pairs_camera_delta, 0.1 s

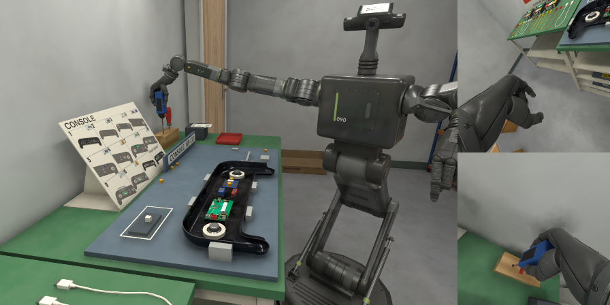R -344 -244 1340, 0 95 30, -97 -8 24, 36, tips 14 20 124, 19 71 126, 4 72 125, -12 72 120, -28 68 109. L 449 82 579, 0 95 32, 69 -23 69, 24, tips 15 -20 125, 15 -74 126, 6 -44 74, -10 -40 66, -21 -39 59. Base. Camera 428, 1 -95 -32

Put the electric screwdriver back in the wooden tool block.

R: position x=+1 y=-1 z=+0 rotation rx=+0.1 ry=+0.0 rz=+0.0 grip=-15 thumb thumb_x=+0 thumb_y=+40 thumb_z=-15 index index_x=+0 index_y=-22 index_z=-7 middle middle_x=+1 middle_y=-11 middle_z=-3 ring ring_x=+1 ring_y=-9 ring_z=-3 little little_x=+0 little_y=+0 little_z=+0 | L: position x=+0 y=+0 z=+0 rotation rx=+0.1 ry=+0.0 rz=+0.0 grip=+1 thumb thumb_x=+0 thumb_y=+0 thumb_z=+0 index index_x=+0 index_y=+0 index_z=+0 middle middle_x=+0 middle_y=+0 middle_z=+0 ring ring_x=+0 ring_y=+0 ring_z=-1 little little_x=+0 little_y=+0 little_z=-1 | base forward=+0 left=+0 turn_left=+0.0
